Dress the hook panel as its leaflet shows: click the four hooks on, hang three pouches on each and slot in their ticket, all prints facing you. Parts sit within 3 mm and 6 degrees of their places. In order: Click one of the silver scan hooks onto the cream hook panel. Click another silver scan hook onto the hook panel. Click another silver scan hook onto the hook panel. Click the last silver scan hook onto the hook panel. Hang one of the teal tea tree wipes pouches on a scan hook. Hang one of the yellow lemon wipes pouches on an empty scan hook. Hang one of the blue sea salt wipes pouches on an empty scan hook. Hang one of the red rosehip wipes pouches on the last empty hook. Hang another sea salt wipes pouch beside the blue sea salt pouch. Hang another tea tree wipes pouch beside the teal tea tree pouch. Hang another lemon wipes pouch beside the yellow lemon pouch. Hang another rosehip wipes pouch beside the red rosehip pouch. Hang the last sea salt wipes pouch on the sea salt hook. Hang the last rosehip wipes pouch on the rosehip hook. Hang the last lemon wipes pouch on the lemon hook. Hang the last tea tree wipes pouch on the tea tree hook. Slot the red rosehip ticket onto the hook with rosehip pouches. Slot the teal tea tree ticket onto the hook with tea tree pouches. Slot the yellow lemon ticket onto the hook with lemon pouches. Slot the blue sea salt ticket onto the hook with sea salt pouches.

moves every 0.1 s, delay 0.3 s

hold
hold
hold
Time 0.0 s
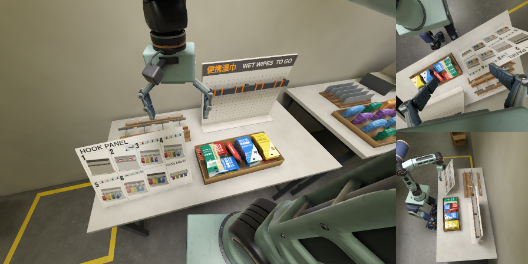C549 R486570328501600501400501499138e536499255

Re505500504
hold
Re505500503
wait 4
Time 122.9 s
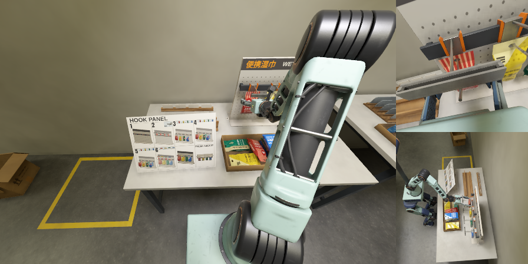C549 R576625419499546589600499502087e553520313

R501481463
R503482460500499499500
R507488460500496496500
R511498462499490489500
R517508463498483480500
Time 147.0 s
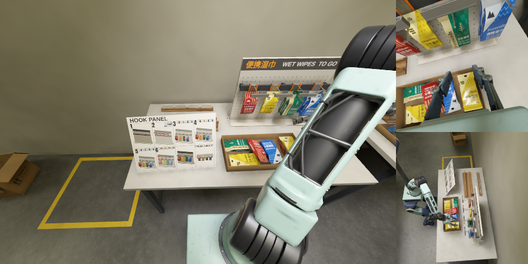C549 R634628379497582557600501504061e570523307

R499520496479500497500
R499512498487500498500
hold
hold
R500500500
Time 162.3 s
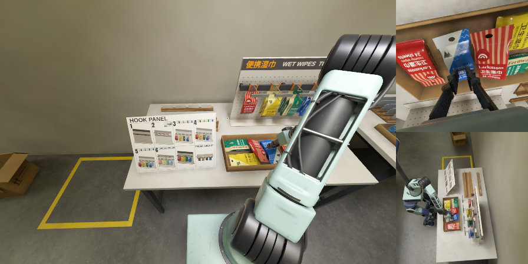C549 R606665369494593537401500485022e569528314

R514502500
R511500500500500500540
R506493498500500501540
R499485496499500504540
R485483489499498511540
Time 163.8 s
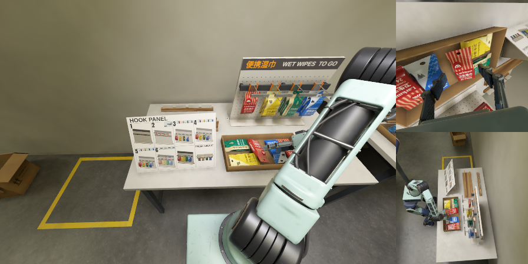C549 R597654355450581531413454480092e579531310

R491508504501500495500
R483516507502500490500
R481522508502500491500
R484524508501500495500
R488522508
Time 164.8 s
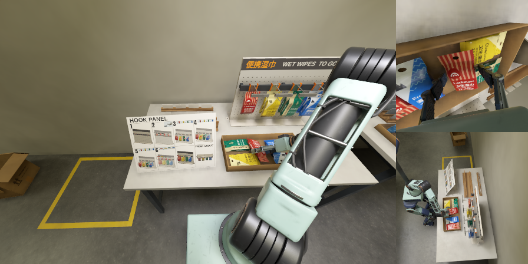C549 R588667360459585533409464478092e576533314

hold
hold
hold
hold
hold
R499500500
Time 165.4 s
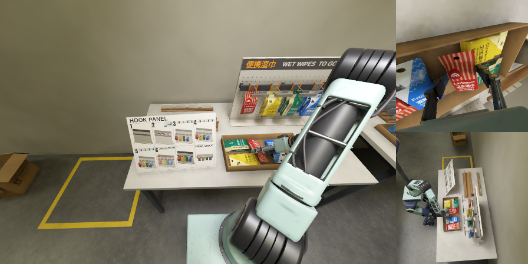C549 R587668360459585533409465478081e576533314

hold
hold
hold
R500488500
R500475500
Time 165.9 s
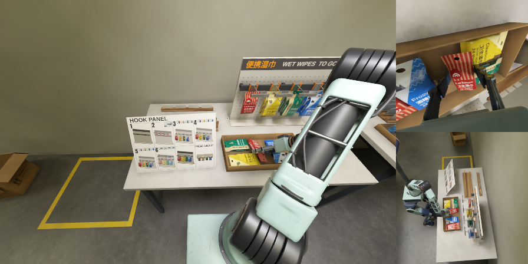C549 R587668360459585533409465478070e576533314

R500464500500501500500
R500461500499504502500
R500470501497514508500
R500482502496524514500e498495495
R500488502495529517500
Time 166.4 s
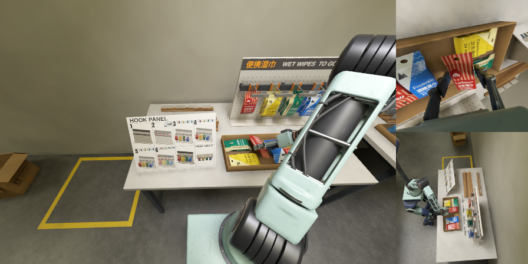C549 R587656360459585533409464480070e572527311

R499486502494530518500
R499484503495530518500
R499483504495530519500
R498482506495530519500
R497483508495529519500
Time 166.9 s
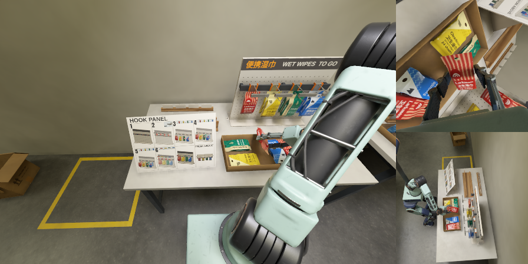C549 R587646361457577546423441526070e569522306

R496483509495529520500
R496484510495528519500
R495485512495528520500
R494486513496528520500
R495487514496528521500
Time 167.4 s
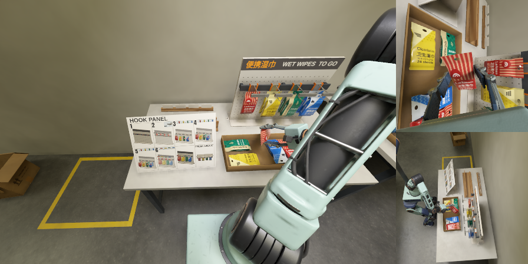C549 R585636366462567564476426563070e567517301

R495489514496527521500
R495490515496527522500
R494491515497526523500
R495492515498526523500
R495493516499526523500
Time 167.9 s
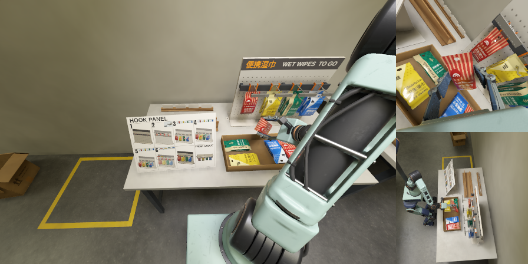C549 R583630373474561575534434566070e561513297

R494494517499526525500
R494495517500525525500
R494496516501523523500
R495497516501521522500
R497498513501516517500
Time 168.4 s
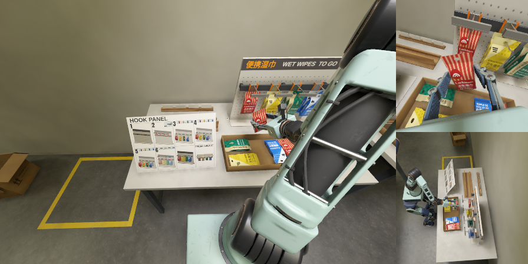C549 R579626383489555583589469533070e556510295

R498500510501510511500
R499500505501505505500
hold
hold
R500500499500500500500
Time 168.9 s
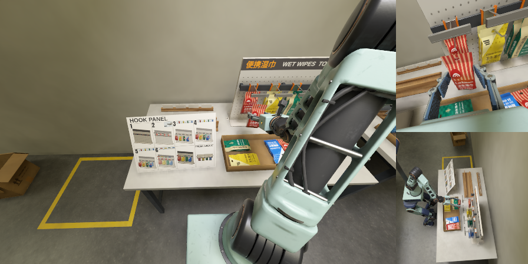C549 R577625389498551586600498504070e554511297

hold
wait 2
R500495505499493500500
R500492509498487500500
R502493510497488500500
R501495511498491500500
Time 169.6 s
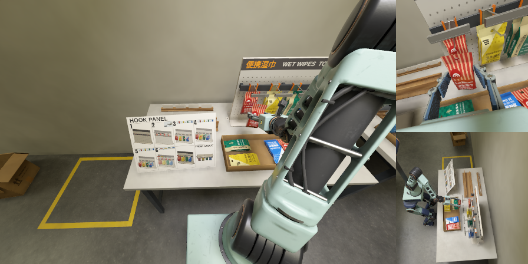C549 R577625390497551586600499504070e554511298

R500498511499495500500
R501502509
R500504508
R499504508
R499502514501500500500
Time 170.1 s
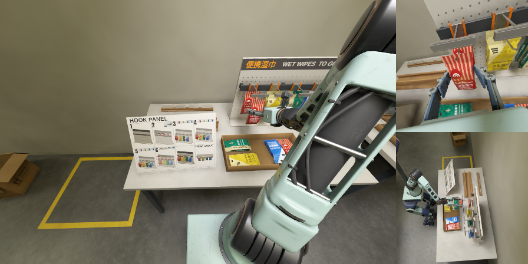C549 R578622395483554582598500520070e558512298

R499501521502500500500
R500501524505500500500
R500501524508500500500
R500501518507501500500
R500501512504501500500
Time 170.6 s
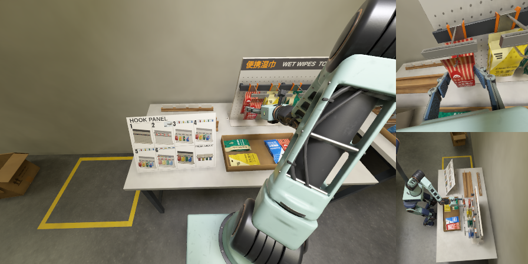C549 R577624404483552583598500521070e559515303

R500500506
hold
hold
hold
R500500500
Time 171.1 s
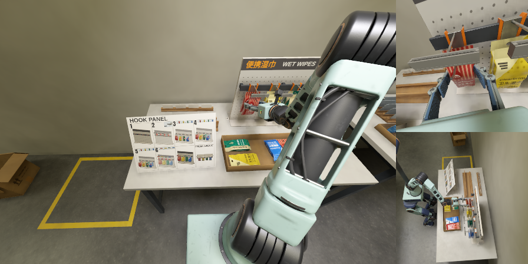C549 R577625411483545587598498520070e561520309

hold
hold
R500500500500499500522
hold
R500500500500500500500
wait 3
R501497494
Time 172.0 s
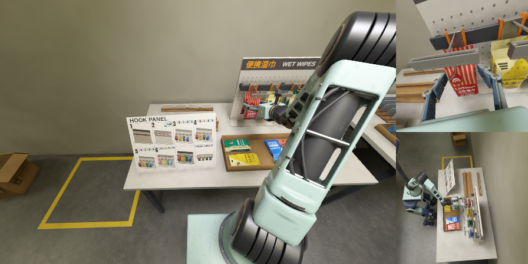C549 R577625411483545587598498521092e562520309

R503492484
R506486473
R508482466
R511489463500496495500
R517505466501488486500
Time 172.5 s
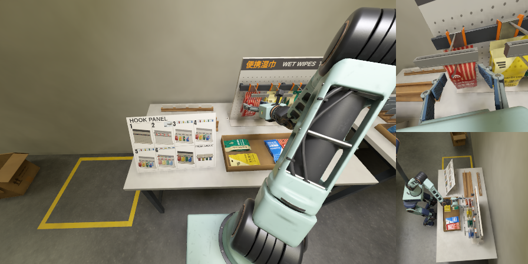C549 R578623408483545587598498520092e561518306

R522517470501482478460
R523522472501478474460
R519520476501476473460
R516517481501476472460
R512513486501476473460
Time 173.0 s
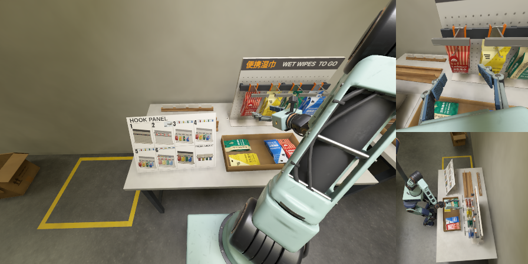C549 R586622389479548585591479535092e563515298

R508510489500476473462
R506507492500476473500
R504504494500476473500
R504504495500475473500
R504506495500475474500
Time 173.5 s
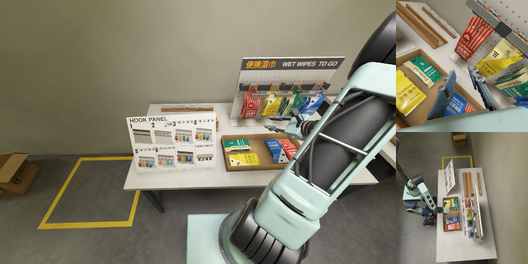C549 R593630379470561574545441567031e568518301

R506507493500475474500
R508508491500476474500
R510509489500474474500
R511512487500474476500
R514514485499473477500
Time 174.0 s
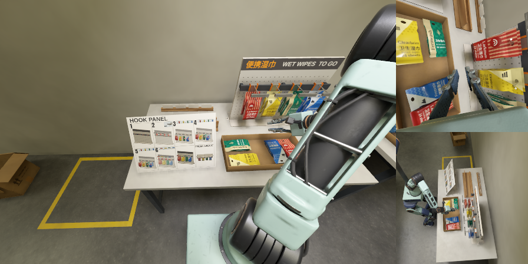C549 R596633376473576559477435572022e564517301

R516516483499473477500
R518517482499472477500
R519519479499471478500
R520521478498471480500
R520522478498473482500
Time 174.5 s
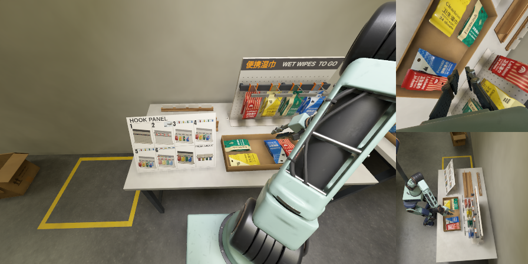C549 R603639369482586548424457549022e564516301

R518520481498476484500
R513515486498483489500
R507509492499490494500
R503504497
hold
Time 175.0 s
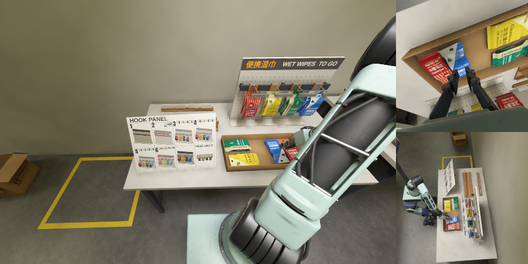C549 R613650357493592539400492500022e570519300

hold
hold
hold
R500500500
hold
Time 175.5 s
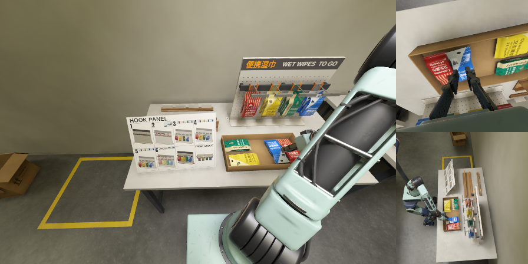C549 R616654355495593537401500487022e572520300

R500501501
R498504508
R497508517
R496512526
R495514529
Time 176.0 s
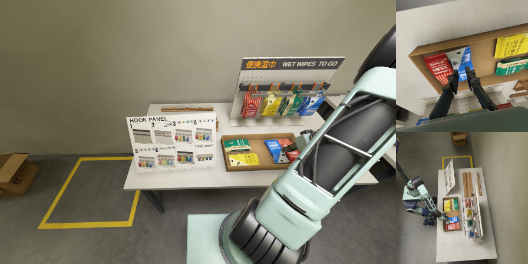C549 R616654355495593537401500488022e572520300

R495516526e500515520
R497517518
R499515508
R499513502
R493508499
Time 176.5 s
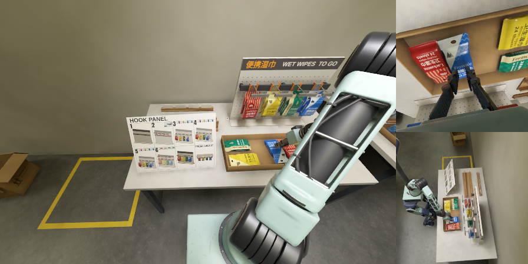C549 R614661367495593537401499487022e573527309

R485505498
R483503498
R484501497499500500540
R492494495499500500540
R498486492500500501540
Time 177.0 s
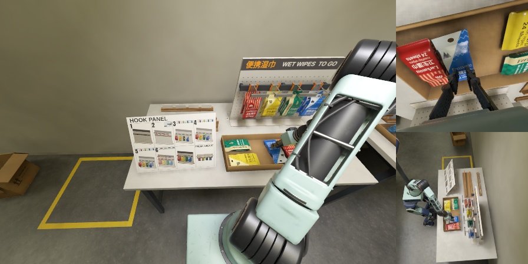C549 R611665369496593538401500488022e575529311

R504483481500500500540
R506485470500500500540
R506489472500500500532
R504493479
R502497489
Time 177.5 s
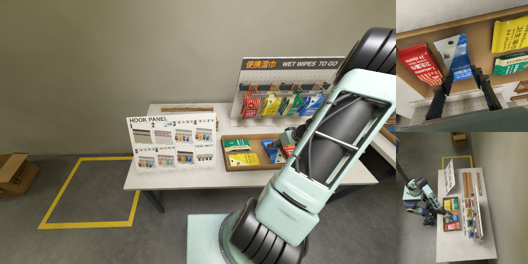C549 R608661364496593537401500488060e571524306

hold
R500500500
hold
hold
hold
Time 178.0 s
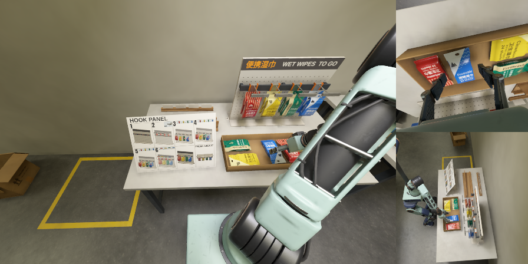C549 R610657355496593537401501488092e572520300

R500510504502500500497
R500520508505500500500
R500525510
R499525510502500500500
R498521510e513516509
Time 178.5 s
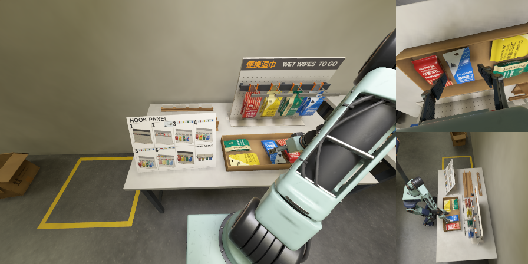C549 R610660356496592539401501488089e573521300

R500516507e508513508
R500508504500500500500e504507504
R500503501e502502500
hold
R500499500500500500478
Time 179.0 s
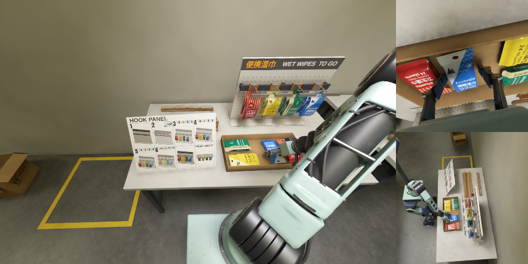C549 R609671361495591541401501488089e583529303

hold
hold
hold
hold
hold
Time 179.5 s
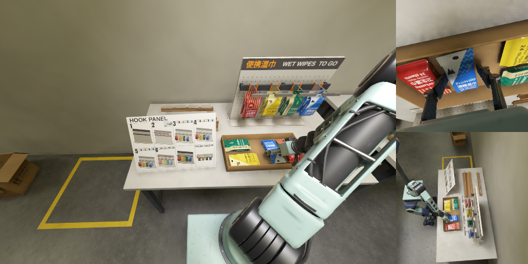C549 R609671361496591541401501488080e583530303

hold
hold
R500490500
R500477500
R500464500
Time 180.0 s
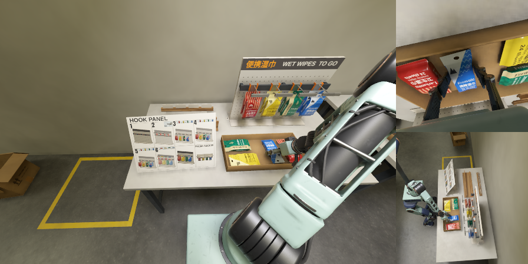C549 R609671361495591541401501488068e583530303

R501458501500501501500
R509463504501508505500
R518471509503516510500
R525479511504523515500
R528483512504528519500
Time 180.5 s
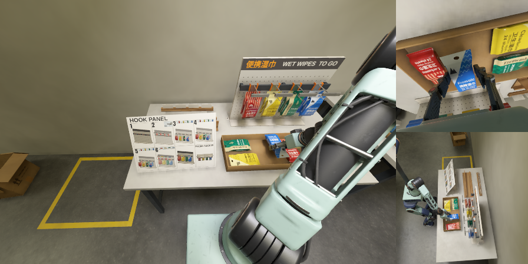C549 R610655362495591542401499490068e573521301

R526485511504529520500
R524486510504528521500
R522488508504528521500
R519490508504528522500
R518491506504528523500
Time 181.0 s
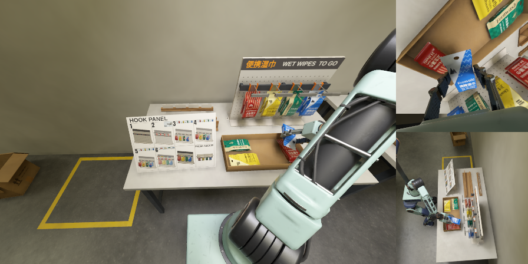C549 R623644367489585551412468535068e575522301

R515492505503526523500
R513493504503526523500
R511494504503526523500e508507501
R511495504502526524500
R511495505502525525500
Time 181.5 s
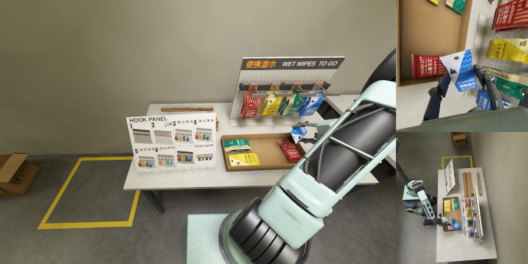C549 R633639371484576563462436567068e582527301

R512495506502525525500
R513494507502525525500
R515493508502525525500
R519492509502525526500
R521491512502524525500
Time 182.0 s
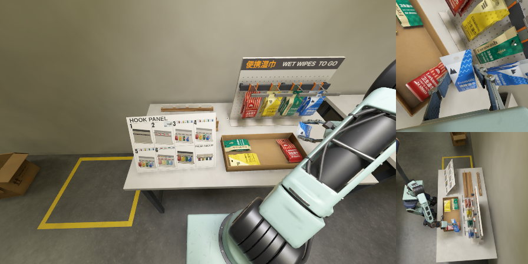C549 R639637373485566574528431567068e587532301

R524489515502524526500
R527487516502523526500
R530487518502523526500
R531486520502522525500
R530486520502519523500
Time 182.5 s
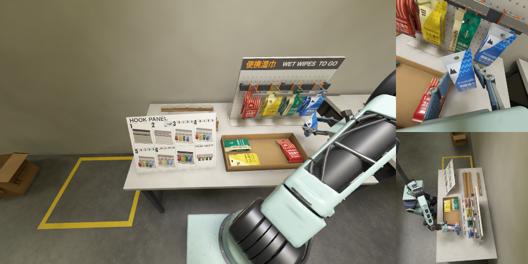C549 R651632380491557582583458538068e591536301

R525489516502515518500
R518493512502510512500
R509496506501505506500
R502499502501502501500
hold
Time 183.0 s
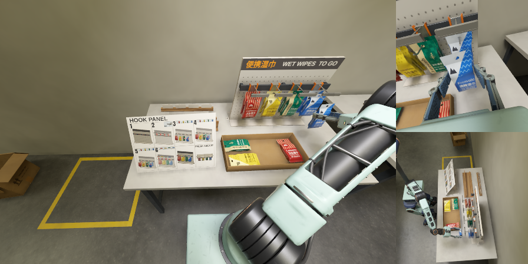C549 R666625390497552585600496505068e596544303

hold
hold
hold
R500496508
R499493515
R498495516
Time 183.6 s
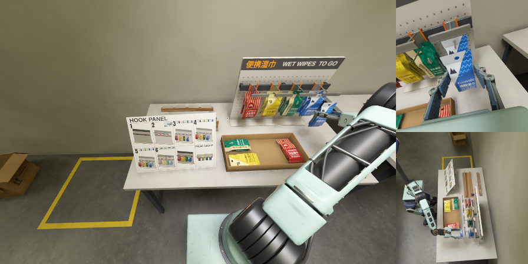C549 R667625391499551586600499502068e597545303

R499500512
R500503510
R500505509
R500504509502501500500
R500503509504501500500
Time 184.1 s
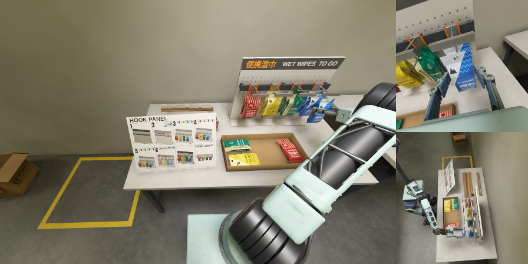C549 R667623396499551586600499502068e596546306

R500502508504500499500
R501501508505500499500
R500501508505500500500
R500501507504500501500
R500499505503500500500
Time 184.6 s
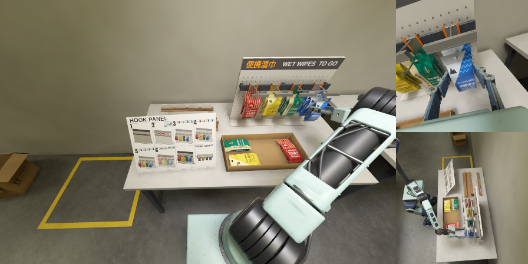C549 R667625402499548588600498502068e597550307

hold
hold
hold
hold
R499500500500500500519
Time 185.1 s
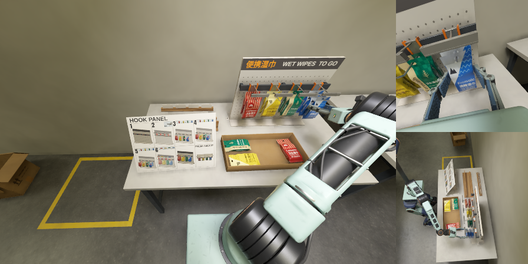C549 R667626405499542591600498502068e599553307

hold
R500500500
hold
hold
hold
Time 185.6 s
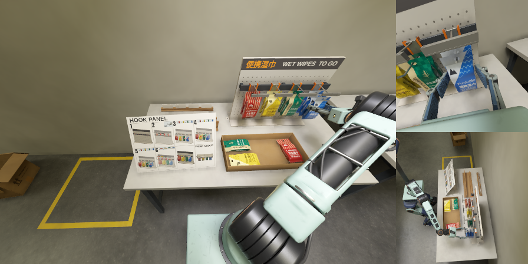C549 R667626405499542591600498501082e599553307

R500497494
R500492483
R496488474e496481491
R489487472e491475490
R475490474
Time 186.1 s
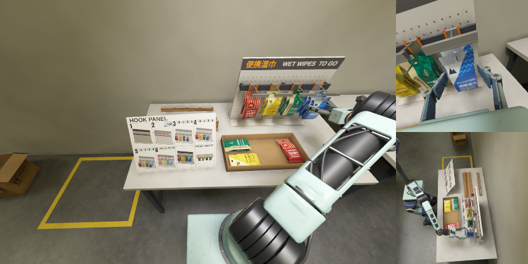C549 R667625404499542591600498501087e599552306

R458494475
R444500477499499501505
R436505478
R434510482
R433513489
